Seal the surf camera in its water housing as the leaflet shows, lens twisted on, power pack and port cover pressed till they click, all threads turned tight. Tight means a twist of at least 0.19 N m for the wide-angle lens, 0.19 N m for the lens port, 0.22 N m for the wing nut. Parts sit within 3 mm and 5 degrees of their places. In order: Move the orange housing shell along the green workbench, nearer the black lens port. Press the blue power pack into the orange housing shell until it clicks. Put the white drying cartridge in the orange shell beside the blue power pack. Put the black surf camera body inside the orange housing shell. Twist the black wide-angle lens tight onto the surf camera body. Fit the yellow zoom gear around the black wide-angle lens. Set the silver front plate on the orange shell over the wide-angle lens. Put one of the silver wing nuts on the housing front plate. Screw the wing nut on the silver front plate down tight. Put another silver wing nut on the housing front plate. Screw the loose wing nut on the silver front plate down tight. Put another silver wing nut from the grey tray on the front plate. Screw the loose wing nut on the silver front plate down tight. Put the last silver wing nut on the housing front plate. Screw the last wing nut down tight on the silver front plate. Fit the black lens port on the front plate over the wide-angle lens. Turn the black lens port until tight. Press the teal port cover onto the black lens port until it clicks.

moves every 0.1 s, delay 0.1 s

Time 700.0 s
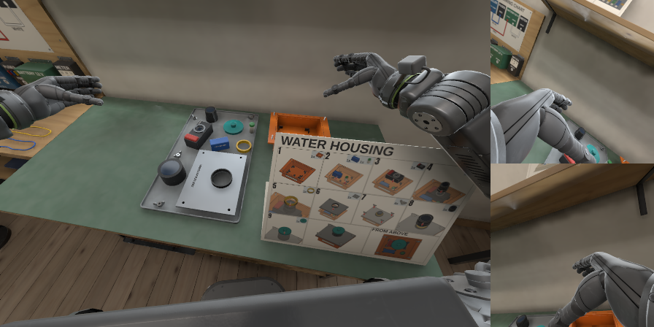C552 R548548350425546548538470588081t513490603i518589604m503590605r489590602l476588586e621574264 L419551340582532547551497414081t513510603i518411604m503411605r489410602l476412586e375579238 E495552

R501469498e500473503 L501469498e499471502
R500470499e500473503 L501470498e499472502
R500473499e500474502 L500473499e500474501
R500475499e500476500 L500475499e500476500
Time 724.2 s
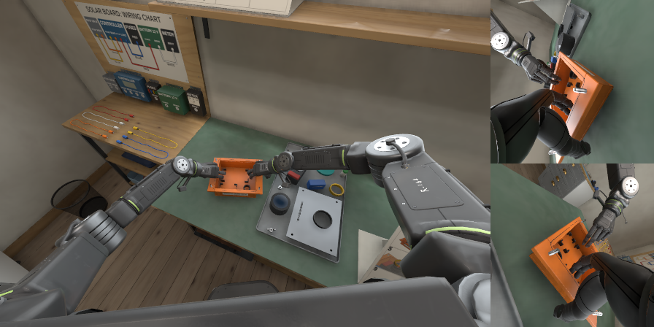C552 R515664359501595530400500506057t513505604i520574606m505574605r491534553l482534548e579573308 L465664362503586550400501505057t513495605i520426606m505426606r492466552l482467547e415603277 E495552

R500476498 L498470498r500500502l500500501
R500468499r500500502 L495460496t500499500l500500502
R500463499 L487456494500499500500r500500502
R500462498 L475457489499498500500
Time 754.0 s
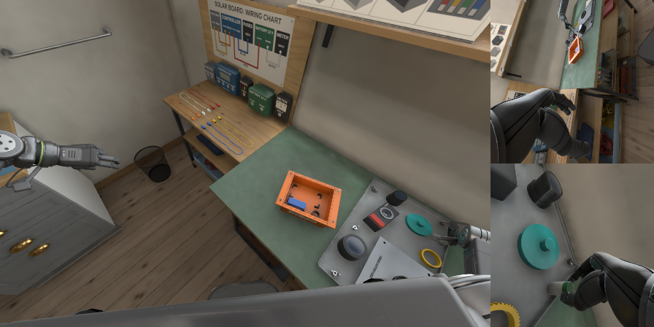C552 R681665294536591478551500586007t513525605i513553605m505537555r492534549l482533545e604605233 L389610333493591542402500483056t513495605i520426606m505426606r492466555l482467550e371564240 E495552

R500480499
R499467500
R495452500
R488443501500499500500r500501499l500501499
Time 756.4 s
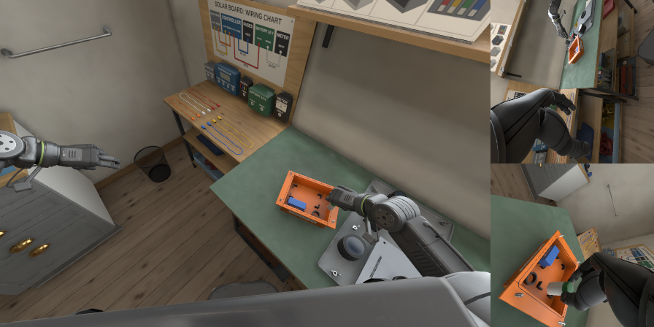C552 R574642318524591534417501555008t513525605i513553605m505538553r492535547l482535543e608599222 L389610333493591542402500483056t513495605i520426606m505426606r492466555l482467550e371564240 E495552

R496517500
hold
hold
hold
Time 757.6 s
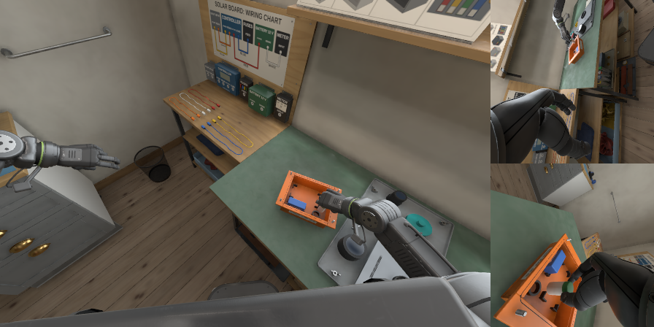C552 R570650319522591536414500551008t513525605i513553605m505538553r492535547l482535543e606601224 L389610333493591542402500483056t513495605i520426606m505426606r492466555l482467550e371564240 E495552

R500521500500500501500e495506502
R500520499e495505501
R500518499e495504501
R501511499e497503501
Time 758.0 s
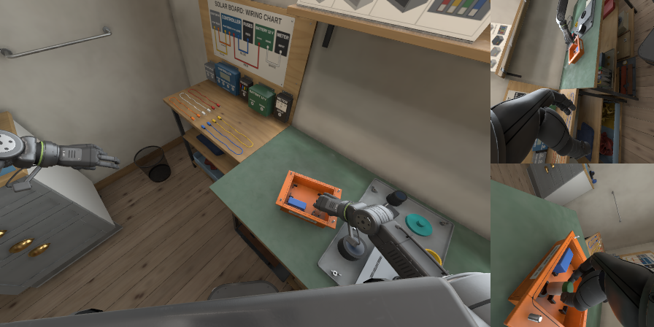C552 R570657320521591536414499551008t513525605i513553605m505538553r492535547l482535543e604603224 L389610333493591542402500483056t513495605i520426606m505426606r492466555l482467550e371564240 E495552

Re498502501
hold
hold
R500500499
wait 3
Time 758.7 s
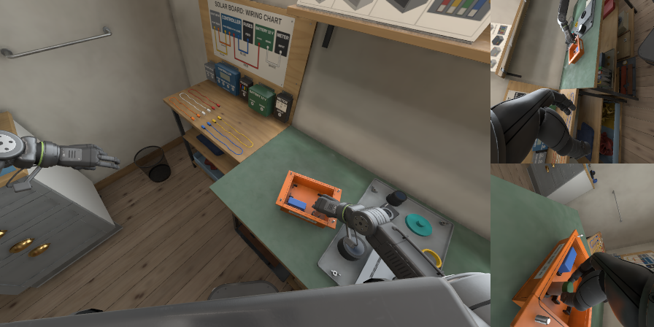C552 R570660320521591536414499551008t513525605i513553605m505538553r492535547l482535543e603604224 L389610333493591542402500483056t513495605i520426606m505426606r492466555l482467550e371564240 E495552

hold
R501500499
R501502499
R501505499
R500506499
R500505499
R501505499
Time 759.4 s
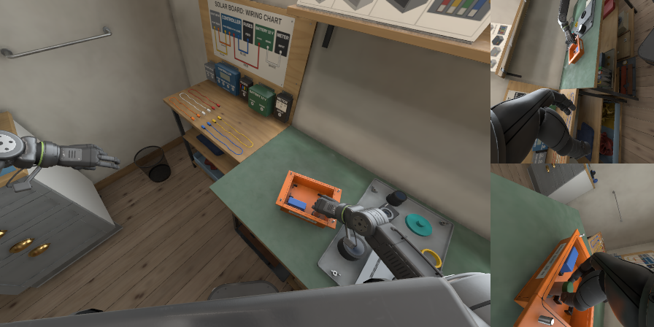C552 R570661320521591536414499551008t513525605i513553605m505538553r492535547l482535543e603605225 L389610333493591542402500483056t513495605i520426606m505426606r492466555l482467550e371564240 E495552

R501505499t503519494i502483494r499501500
R501505499
R500506499
R500506499
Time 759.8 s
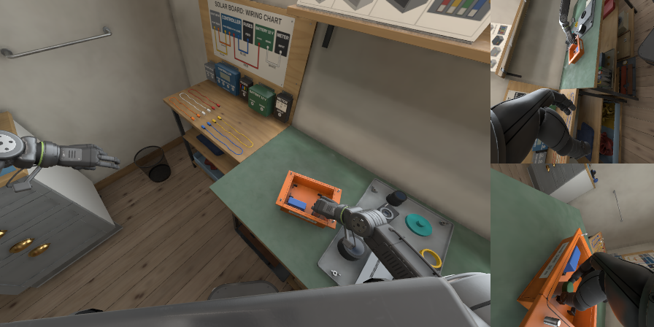C552 R570663320521591536414499551008t514525605i513553605m505538553r491536547l482535543e602605225 L389610333493591542402500483056t513495605i520426606m505426606r492466555l482467550e371564240 E495552

R500504499
hold
R501501499
hold
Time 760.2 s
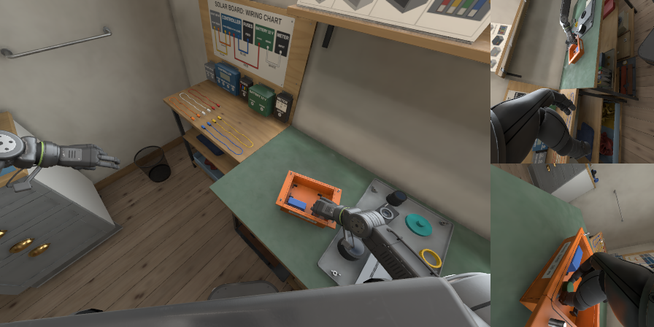C552 R570665320521591536414499551007t514526605i513554605m505538553r491536547l482535543e602606225 L389610333493591542402500483056t513495605i520426606m505426606r492466555l482467550e371564240 E495552

hold
R501500499t501509497i502491497
R501499499t500499500i500499500
Ri500501500
Rt500499500i500501500
Rt500499500i500502500
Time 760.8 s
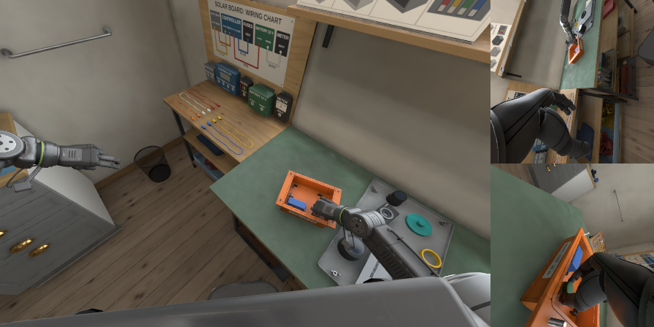C552 R570664319521591536414499551010t514524605i513555606m505538553r491536547l482535543e602605225 L389610333493591542402500483056t513495605i520426606m505426606r492466555l482467550e371564240 E495552

Rt500497500i500502500
Rt500493500i500506500m500499504r500498502l500498502
Rt499495500i500504500m500500505r500497503l500499502
Rm500500506r500500504l501498505
Rm500500505r500500503l500500503
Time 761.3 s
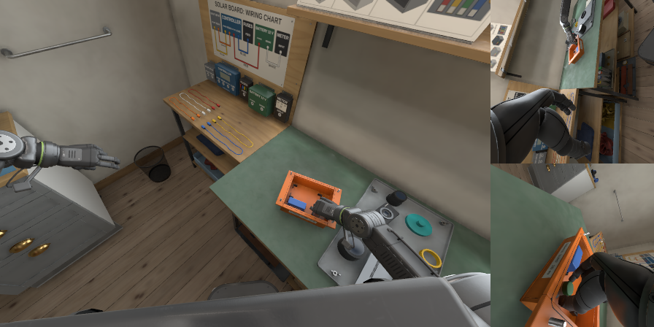C552 R570664319521591536414499551018t513519605i513560606m505537556r491534549l481534544e602605225 L389610333493591542402500483056t513495605i520426606m505426606r492466555l482467550e371564240 E495552

R500497499m500500504r500500502
R500486499m500499503r500500502l500500501
R503473499t500499500i500501500m500500502l501500501
R513461499500501501500t500493500i500507500r500500502
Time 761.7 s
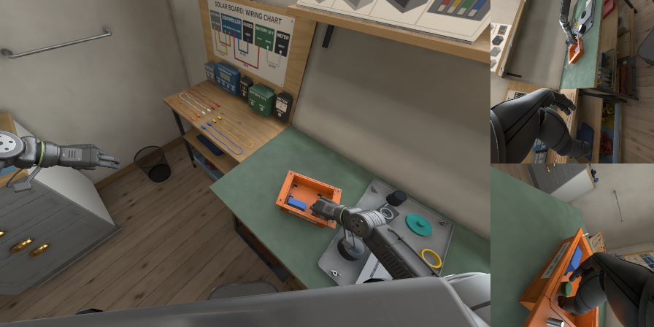C552 R570663319521591536414499551018t513518605i513561606m505537561r491534552l481534547e602605225 L389610333493591542402500483056t513495605i520426606m505426606r492466555l482467550e371564240 E495552

R526456499500504502500t500488500i500512500l500500501e519478494
R543465498500508503500t500483500i500516500r500500502l500500501e517476488
R557479497500512505500t500483500i500516500l500500501e513478485
R567491496500515506500e510481485
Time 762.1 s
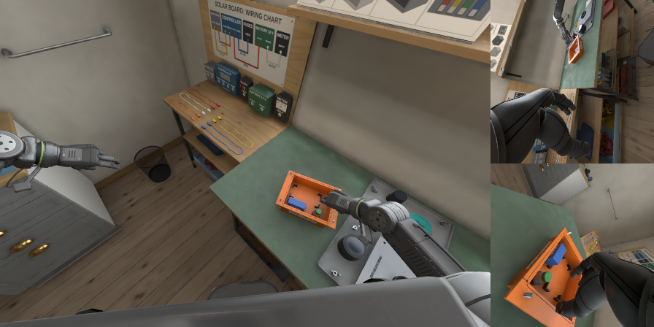C552 R578649319520591535417498555034t513508605i513572606m505537562r491534554l482533548e608598222 L389610333493591542402501483056t513495605i520426606m505426606r492466555l482467550e371564240 E495552

R570497496499516506500i500505499r500499501e508485490
R571499497494516508500l501500501e510486501
R572500498488516511500
R571501499483516514500
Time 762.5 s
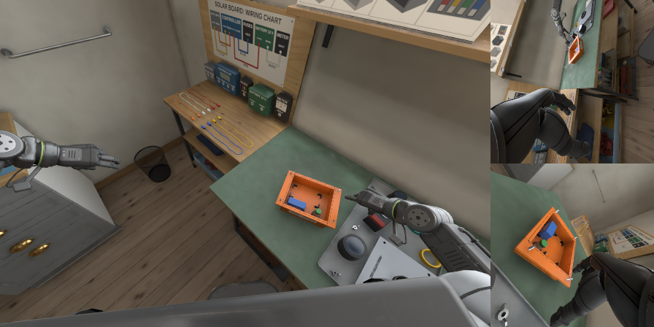C552 R599646318519593531427493568051t513496605i513582606m505537562r491534555l482533549e612591219 L389610333493591542402500483056t513495605i520426606m505426606r492466555l482467550e371564240 E495552

R568502499482516515500l500499500
R559507499484514513500
R547513498488511509500
R529518498493506505500
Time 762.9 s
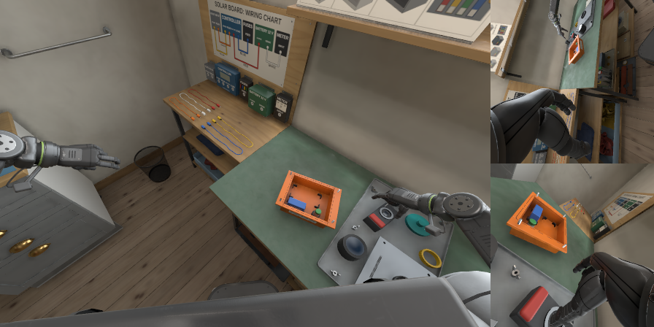C552 R626648317504600506444497583052t513496605i513583605m505537562r491533556l482533550e617587229 L389610333493591542402500483056t513495605i520426606m505426606r492466555l482467550e371564240 E495552

R514520498
R504514498
R501507499
R500502499
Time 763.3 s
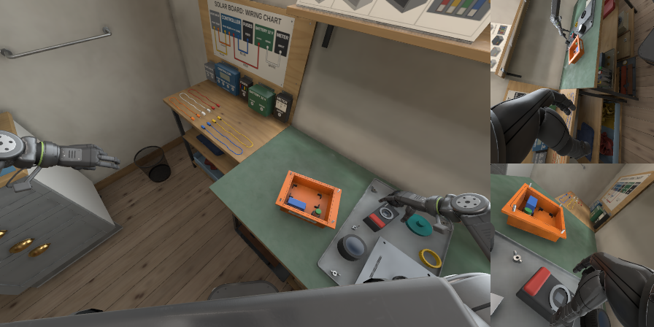C552 R633655317499600500448500586052t513496605i513583605m505537562r491533555l482532550e617589235 L389610333493591542402500483056t513495605i520426606m505426606r492466555l482467550e371564240 E495552

hold
hold
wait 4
R500511498500501499500
R499523498t500501499i500497500
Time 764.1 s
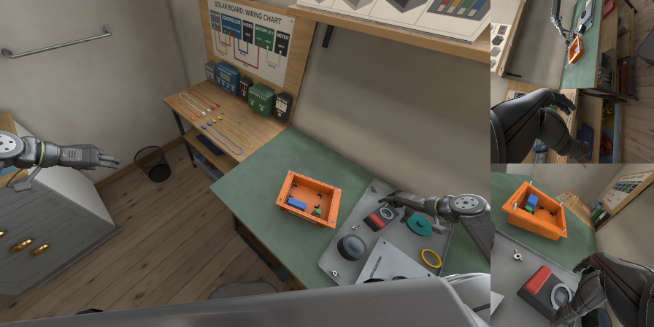C552 R633655317500600500449500586052t513496605i513583605m505537562r491533555l482532550e617590235 L389610333493591542402500483056t513495605i520426606m505426606r492466555l482467550e371564240 E495552

R499529498t500502501i500496501
R499526499t500511502i500487502m500500499r500501499l500501499
R500517499t500502500i500499500m500500501r500501500l501500500
Rt500510500i500491500m500500499r500500499
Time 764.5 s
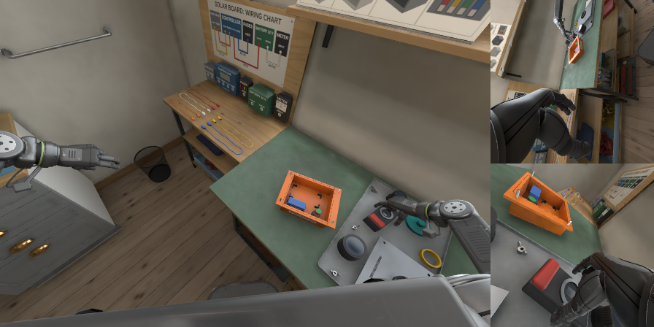C552 R633664316500600500449500586047t512498606i513578606m505537562r491533555l482533550e614594238 L389610333493591542402500483056t513495605i520426606m505426606r492466555l482467550e371564240 E495552

Rt500517500i501483499m500500497r500500498l500500498
Rt500519500i501480499m500500497l500500498
Rt501519499i502479499m500500497r500500497l501500498
Rt501520498i502478498m500500497l501501498
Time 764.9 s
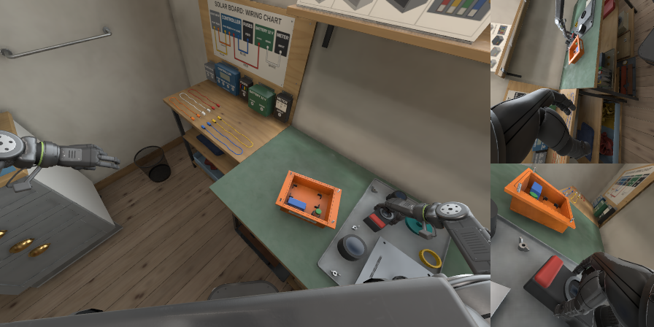C552 R633666316500600500449500586035t512507606i512572606m505537560r492534553l482533548e613595238 L389610333493591542402500483056t513495605i520426606m505426606r492466555l482467550e371564240 E495552

Rt501522497i502476497r500500498
Rm500500497r500500498l500500498
Rr500500498l500500498
Rm500500498r500500498
Rm500500498r500500498l500500498
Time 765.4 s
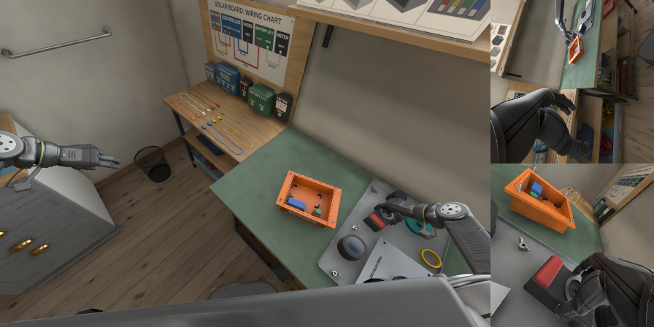C552 R633666316500600500449500586035t513507606i512571606m506537555r492534550l482533545e613595238 L389610333493591542402500483056t513495605i520426606m505426606r492466555l482467550e371564240 E495552

hold
R500496499
R500491499m500501499r500501499l500501499
R500480499
R499467499
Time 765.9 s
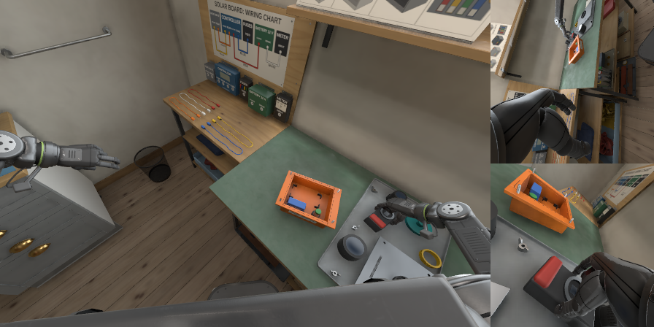C552 R633665316500600500449500586035t513507606i512571606m506538553r492534548l482534543e613595238 L389610333493591542402500483056t513495605i520426606m505426606r492466555l482467550e371564240 E495552

R496450500e516473485
R489441502500501500500t502522498r500501499l500501500e516469483
R475445508500509500500
R460457514500517501500
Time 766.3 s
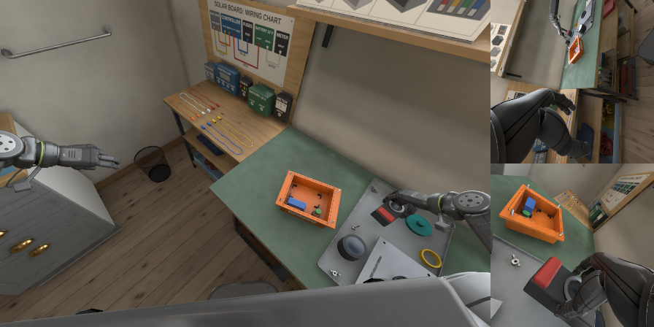C552 R631648317501600500451501587036t513506606i513571606m506538553r492535548l482535543e618587232 L389610333493591542402500483056t513495605i520426606m505426606r492466555l482467550e371564240 E495552

R445474519500524501500
R436487521500526501500
R432495522501527501500e495514511
R431498523501528501500e486533519
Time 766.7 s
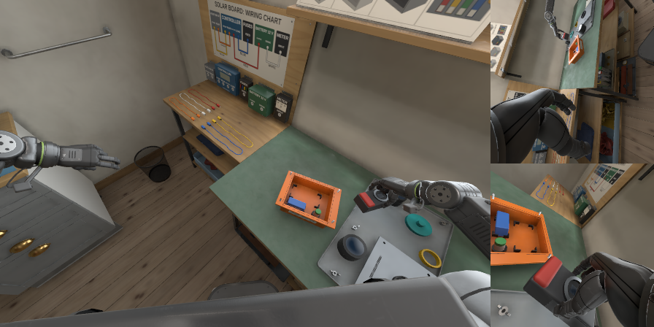C552 R611640324501600498478502597036t513506606i512571606m506538553r492535547l482535543e620581229 L389610333493591542402500483056t513495605i520426606m505426606r492466555l482467550e371564240 E495552

R432498524502529501500e476547527
R432497525502529500500e466554535
R432497525502529500500
R433498524501528500500e453548548
